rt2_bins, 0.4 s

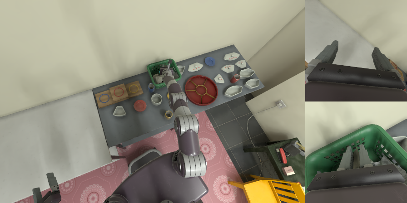R 690 -521 105, 69 -43 -58, -53 -85 -1, 21. L 342 447 273, 95 13 -28, 22 -92 33, 94. Base. Camera 183 -38 1092, 28 -22 -93, -53 -85 4

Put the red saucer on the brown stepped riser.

0 128 128 132 128 128 128 152 128 128 128 128 128 128 0 128 128 128
